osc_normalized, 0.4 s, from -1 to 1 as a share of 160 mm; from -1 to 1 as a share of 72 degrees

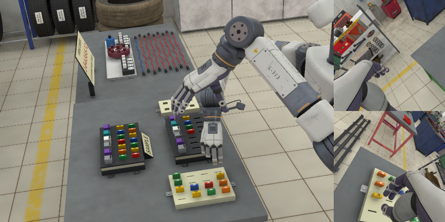R 427 -78 943, 0 -1 -100, 14 99 -1, 15, tips 15 32 124, 24 62 125, 7 63 125, -10 40 66, -22 39 60. L 501 303 1366, 0 0 -100, -100 0 0, 96, tips 15 12 123, 21 -106 124, 4 -106 125, -13 -107 122, -28 -104 102. Base. Camera 563 1287 1922, 2 -87 -49, -100 2 -8

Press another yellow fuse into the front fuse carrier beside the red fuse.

[-0.030, 0.096, -0.209, 0.002, -0.003, 0.124, 0.68, 0.000, 0.000, 0.000, 0.000, 0.000, 0.000, 0.000, 0.000, 0.000, 0.000, 0.000, 0.000, 0.000, 0.000, 0.000, 0.000, 0.000, 0.000, 0.000, 0.000, 0.000, -1.00, 0.000, 0.000, 0.000, 0.000, 0.000, 0.000, 0.000, 0.000, 0.000, 0.000, 0.000, 0.000, 0.000, 0.000, 0.000, 0.000, 0.000, 0.000]
